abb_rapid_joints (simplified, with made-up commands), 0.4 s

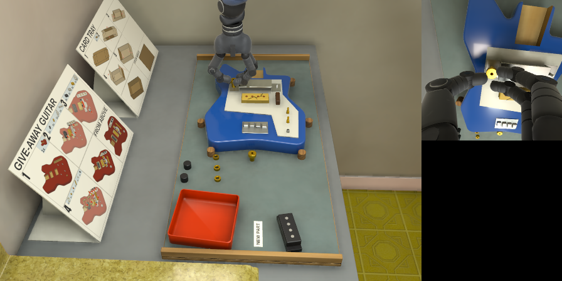R joints 125 32 -142 85 -61 32 -61, 879 -368 83, -1 0 -100, -95 -32 1, 9, tips 0 -19 159, 15 17 160, -15 8 159. Torso joints 546. Base. Camera 490 762 911, 29 -68 -67, -93 -35 -5
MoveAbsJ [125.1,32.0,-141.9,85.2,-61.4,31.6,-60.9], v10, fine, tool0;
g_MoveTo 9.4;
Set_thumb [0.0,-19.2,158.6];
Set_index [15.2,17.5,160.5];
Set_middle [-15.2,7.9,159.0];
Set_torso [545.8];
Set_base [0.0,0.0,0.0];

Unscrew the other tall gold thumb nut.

MoveAbsJ [127.6,30.6,-147.2,86.7,-56.0,33.8,-103.9], v60, fine, tool0;
g_MoveTo 0.0;
Set_thumb [0.0,-14.2,155.6];
Set_index [15.2,11.5,157.4];
Set_middle [-15.2,5.5,157.5];
Set_base [0.0,-0.1,0.0];
